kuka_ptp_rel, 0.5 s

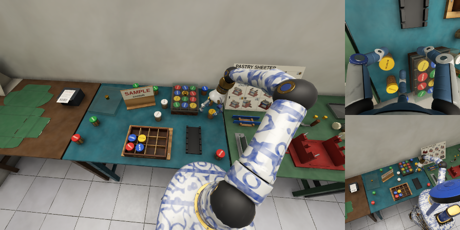R joints 37 58 45 84 -25 61 -46, 557 -16 106, -14 28 -95, 58 80 15, 70, tips 0 -43 147, 38 22 147, -37 22 146. Torso joints 580. Base. Camera 13 157 794, 58 5 -81, 8 -100 0

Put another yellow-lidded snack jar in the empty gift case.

PTP_REL {A1 0.13, A2 2.34, A3 -1.13, A4 -4.80, A5 -0.13, A6 2.40, A7 -2.17}
GRIP(71.0)
